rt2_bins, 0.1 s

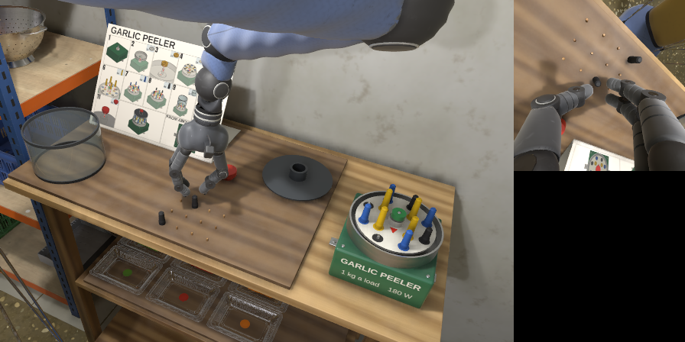R 579 -75 74, -19 3 -98, -81 57 17, 21, tips 0 -22 176, 15 21 178, -15 22 178. Camera 114 -702 752, 57 53 -63, 72 -69 7

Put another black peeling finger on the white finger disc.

0 128 128 123 128 128 128 219 128 128 128 128 128 128 128 128 128
